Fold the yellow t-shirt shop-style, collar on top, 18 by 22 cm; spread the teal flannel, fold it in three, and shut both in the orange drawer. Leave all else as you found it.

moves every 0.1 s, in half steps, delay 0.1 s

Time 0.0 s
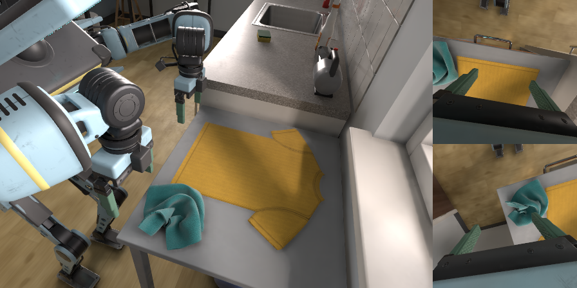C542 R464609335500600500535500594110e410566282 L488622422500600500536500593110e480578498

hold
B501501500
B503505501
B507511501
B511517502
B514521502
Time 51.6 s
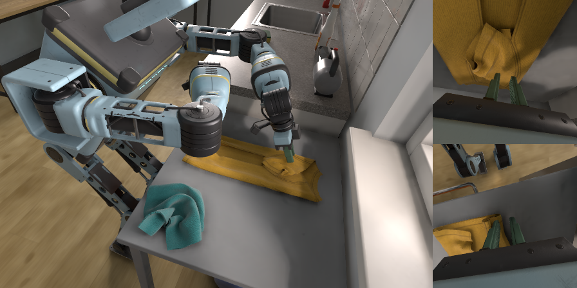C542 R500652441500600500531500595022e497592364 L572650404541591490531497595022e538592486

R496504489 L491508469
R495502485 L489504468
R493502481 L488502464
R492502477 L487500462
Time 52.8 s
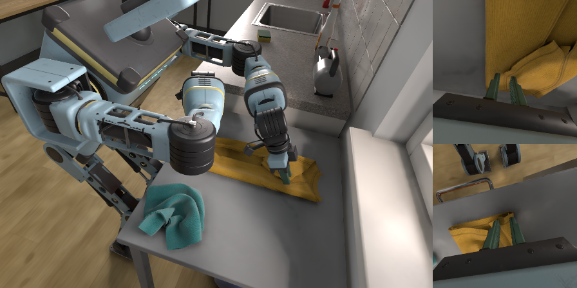C542 R496654429500600500531500595022e493593352 L565652383541591490531496595022e531594465

R497494484 L497496484
R500486487 L499488485
R501474489e494478489 L502480487
R501468491 L503476490
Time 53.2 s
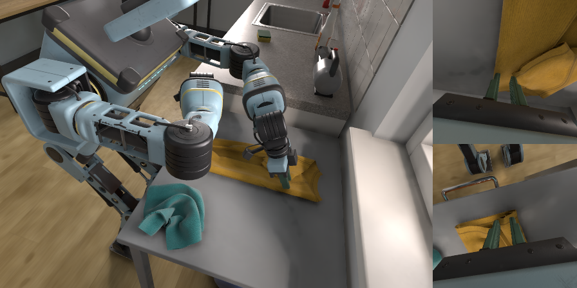C542 R495653425500600500531500595022e492592348 L564651379541591490531497595022e529594460

R503468490 L504476494500498500500
R510472480500508500500 L510478503496492501500
R515476463499518498500 L510484511493484505500
R518480454501522496500 L510486518492480507500
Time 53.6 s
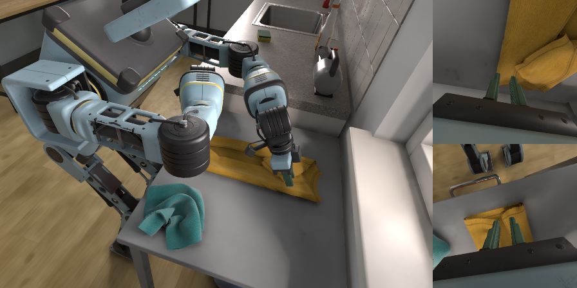C542 R496646422500600500533500594022e490587346 L565646378541591490528498596022e528592459

R518478449501524496503 L510486518492478507503
R520476449501526496500 L510484518491476505500
R520476447501526496500 L513484519491474505500
R521476444501528496500 L514484521490474508500
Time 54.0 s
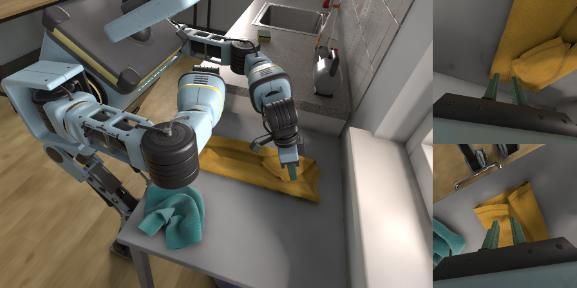C542 R500642413503600500547498588025e484585336 L567644381539592491515504599025e530591462

R523476443499530496500 L514486521490474508500
R526478447498530494500e469484466 L513486519490472508500
R527478448500530494504e468484469 L513486519490472508504
R529480450500530494500e472488474 L513488519490470508500
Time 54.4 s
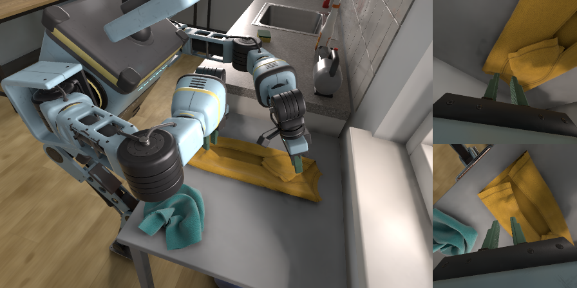C542 R505637400507600499566496575025e477582328 L570640386535593491492512599025e532590465

R530486453501532496500e475490477 L512494521490470508500
R535486460500534494500e481490483 L513488519488470508500
R537490466500534494500 L512494517488470508500
R540496474502534495500 L512498515488468508500
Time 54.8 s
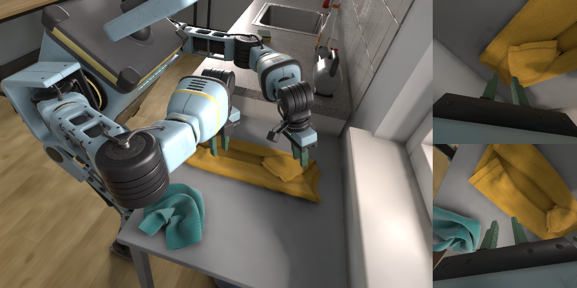C542 R512633390511599498582492557029e472580323 L573637390531594491470519593029e533589469

R541498479507532495500 L511500513487468511500
R541502484512532498500 L511502513487468511500
R538502487512532498500 L511502513489470510500
R525500491508520497500 L505500507492482507500
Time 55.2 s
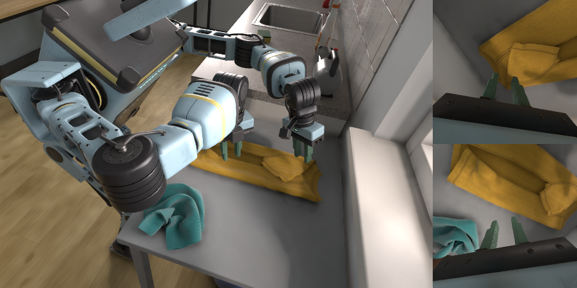C542 R520632386513599500593488534029e471581322 L575637393527596489447524581029e534590472

L501500502496494501500
hold
hold
hold
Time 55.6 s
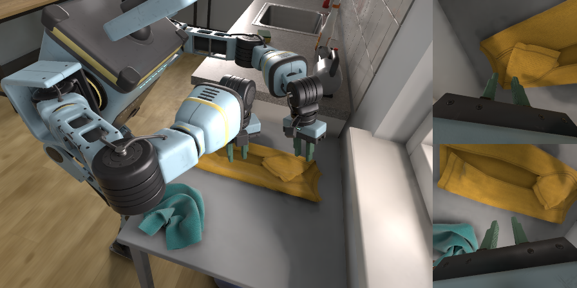C542 R524632385514599502596486526029e471582321 L576637394525596487440526576029e535591473

Le499480498
Le497462499
Le496458499
Le495462498
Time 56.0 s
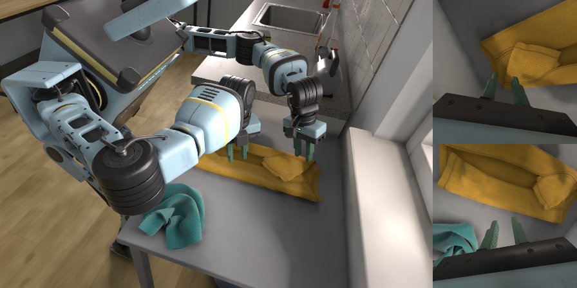C542 R524632385514599502596486526029e471582321 L576637394526596488440526576029e534587473

Le489460493
Le489460493
Le487460492
Le485460488
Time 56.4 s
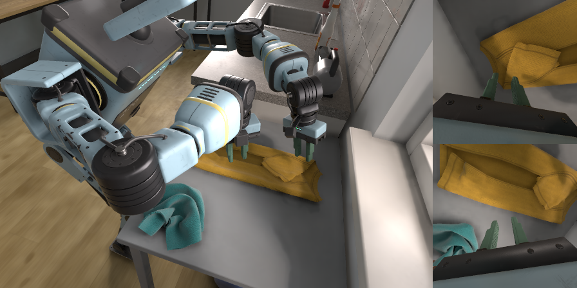C542 R524632385514599502596486526029e471582321 L576637394526596488440526576029e533578472

Le483460487
Le482464485
Le481468483
Le483474482
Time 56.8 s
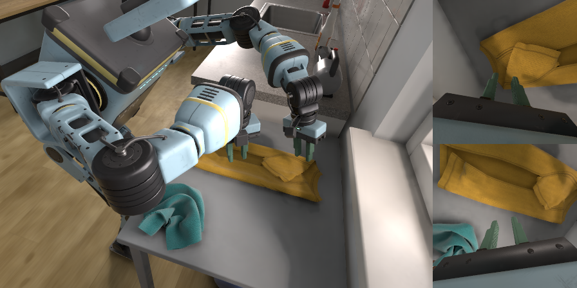C542 R524632385514599502596486526029e471582321 L576637394526596488440526576029e529570469

hold
hold
hold
R504500501504508501503 L501500502497492503503
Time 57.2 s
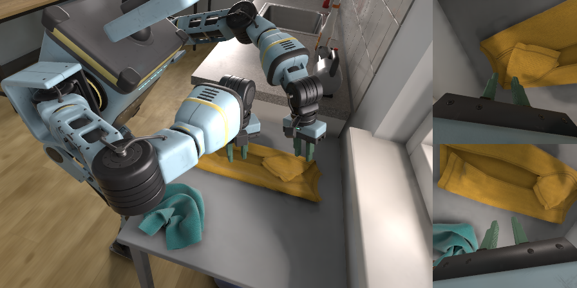C542 R524632385514599502596486526029e471582321 L576637394526596488440526576029e527567467

R508500499508518499500 L501500502492482507500e511512513
R514502497512524498500 L501500502490478508500
R516502497512524498500 L501502502487478506500
R518500496512524498500 L501500502487476506500
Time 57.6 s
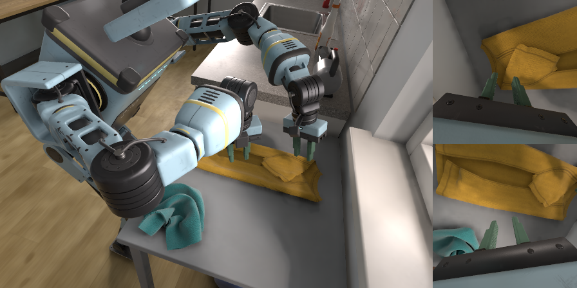C542 R525633385515599506598485514032e471584320 L576637394523596486432527568032e528568469

R521500495511526496500 L501500504488474508500
R525502491513530495500e494500494 L503502503486472509500
R526502491514530497500e494502496 L504504505484472510500
R529502492516530497500 L505502507486472509500
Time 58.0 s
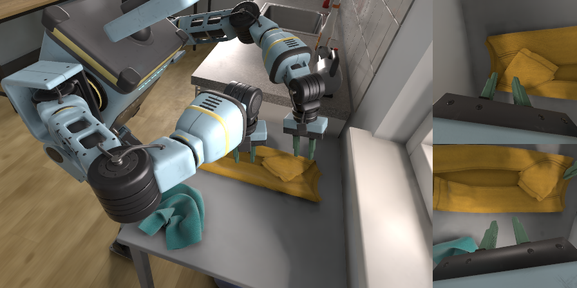C542 R530633384519598511598482493032e469585319 L576638395521596481419528551032e530568472

R533504491516532497500 L506502506486470509500
R537504489516532497500 L506506506484470510500
R540504488516532497503 L507506508485470512503
R542506487516534497500 L510506509485468512500
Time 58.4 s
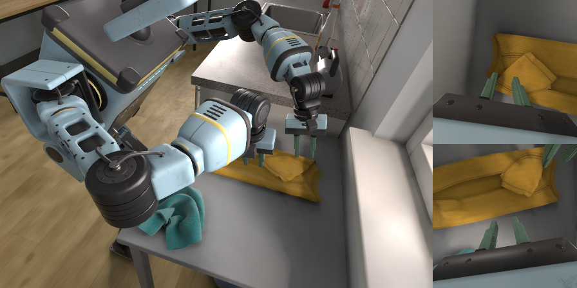C542 R537633382524596518593483469032e469587318 L578638396519595474408527529032e531568476

R544506487515534495500 L510506509484468510500
R546506486515534495500 L510506509484468510500
R547506484516534497500 L510506511484468510500
R550508485516532497500 L512508511484468510500
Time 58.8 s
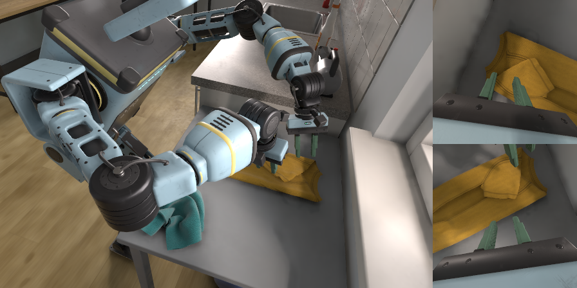C542 R546635379531593522582485445035e469590318 L580640398519593468402521503035e533568481

R550510485516532497500 L512508511484468510500e509510526
R551510482516532497500e509508507 L512508511484470510500
R549508483513532495500 L512510511484470510500
R550508485513532495500 L512510511484470510500e507508521
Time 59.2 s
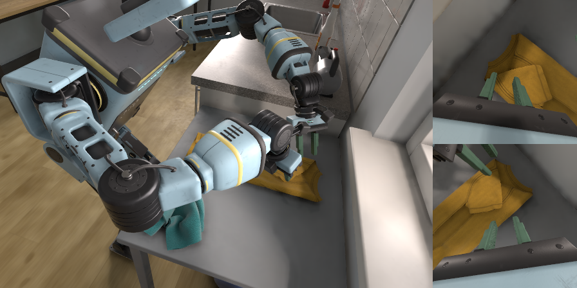C542 R557636375538589524566492425035e471593320 L582641400520590462403513478035e534570486

R548512485513528495500 L512510511486472509500e510518524
R548514485513522494500 L514510510486478507500
R549516489514512491500 L516512509485484505500
R554528496512500487500 L517518507484498501500
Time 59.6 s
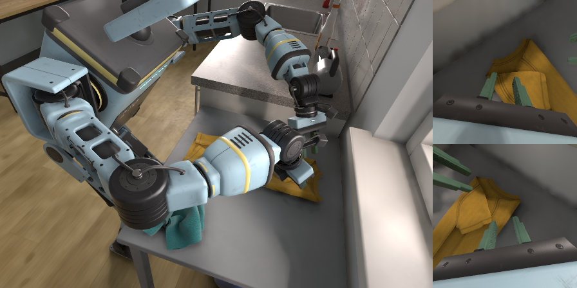C542 R566638373545586524550498414035e474596323 L585643402523587457409504460035e536572491

R556542502511490483500 L520524504483512495500
R556550508509484482500 L522528503482516491500
R551546506507486485500 L520526504485514493500
R531528504505492490500 L514516504490510495500
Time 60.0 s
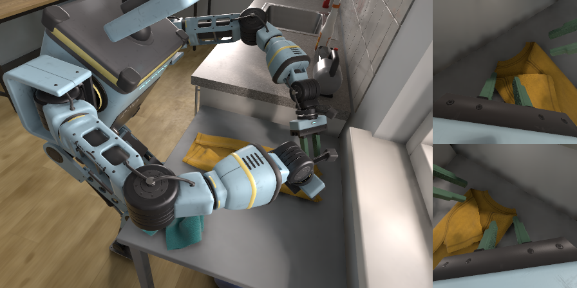C542 R579647373553578534553501415035e478604327 L589648403522580445408500462035e538580497

R511508500
hold
hold
R499504503 L497506499
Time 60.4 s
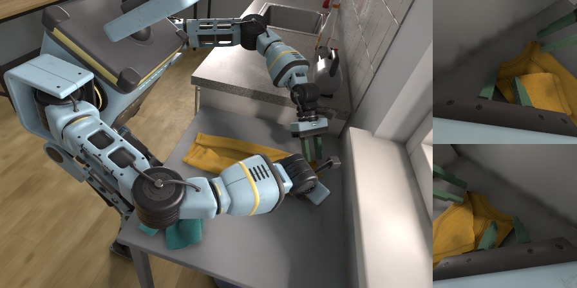C542 R583650373555574538556500417035e479608330 L591650404522577440406500466035e539584499

R499510503 L497510499
R497514503 L496514499
R497514503 L496514499
R497512503 L496514499
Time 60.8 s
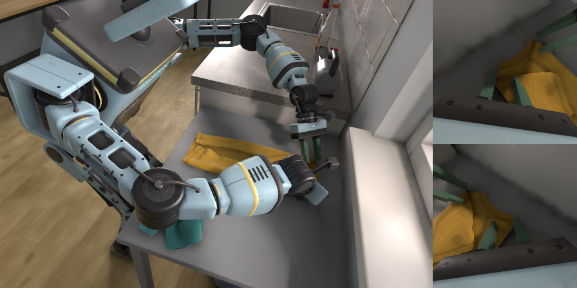C542 R583651373555574538556500417035e479609330 L590651404522577440406500466035e539585499

R497512503 L496514499
R497514503 L495512498
R499512503 L497510499
R499508503
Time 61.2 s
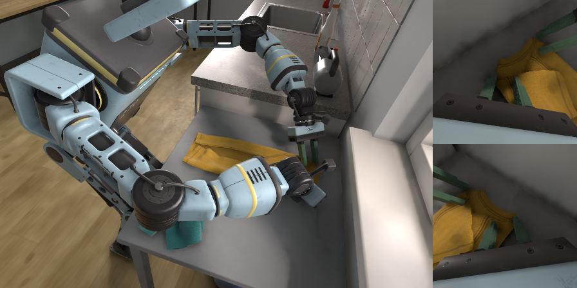C542 R582654374555574538556500417035e479610330 L589654404522577440406500466035e539586498

L500508500
hold
hold
R499506503499498503493 L496506499503500501492
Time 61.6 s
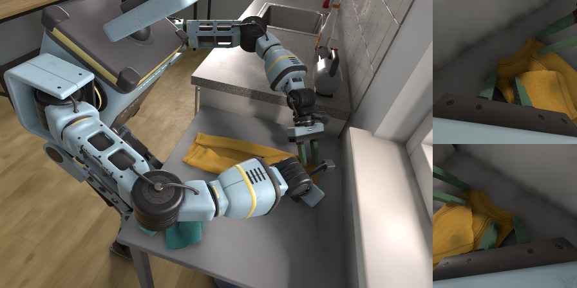C542 R582654375556574538556500417035e479610330 L589655403522577440406500466035e539586498

R498506505499498503490 L494506500501500502490
R498506505500500500493 L493506498501500502495
R498506505500500500490 L495506498501500502490
R495506504 L493506498
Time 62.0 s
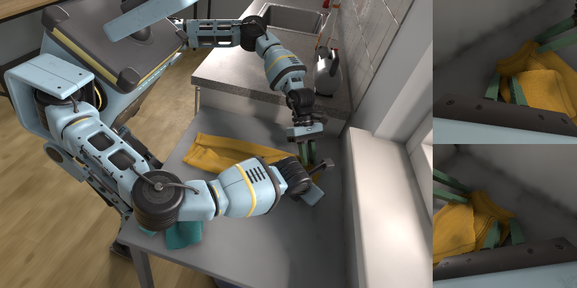C542 R582654376556574538556500417015e479610329 L588655403522577440406500466016e539585498

R495506504499500503496 L494506500501500502496
R496506506 L494506500
R498506505501500502496 L493506498503500501496
R496506506 L493506498
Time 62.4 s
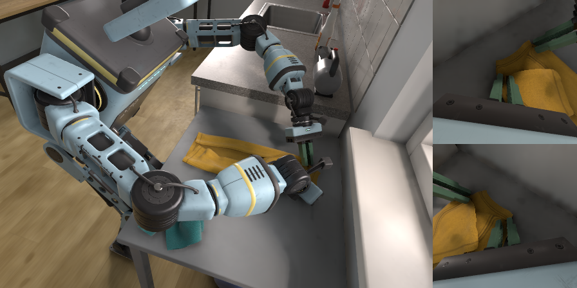C542 R581654376555574538556500417006e479610329 L587655403522577440406500466005e539585498

R495506504500500500495 L493506498500500500495
R496506506 L493506498
R497506503 L495506498
R497506503499500503500
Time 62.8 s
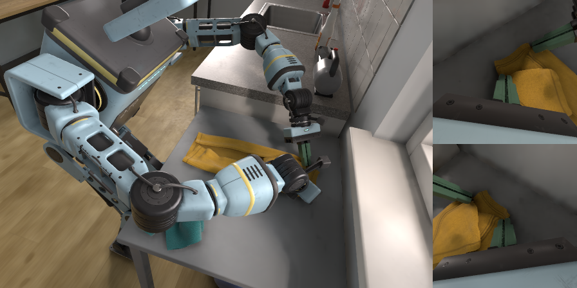C542 R580654377556574538556500417003e478610329 L586655402522577440406500466003e539584498

L498506501
hold
hold
R496500501 L496500501503502501500
R492492503498496501500 L492492503503504501500
